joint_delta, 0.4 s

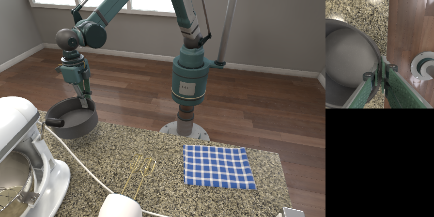R joints 29 31 121 2 88 -119, 804 -423 131, 4 2 -100, -100 0 -4, 5. Torso joints 169. Camera 1460 119 723, -75 -18 -63, -24 97 0

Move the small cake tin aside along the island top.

R507535552496489494495
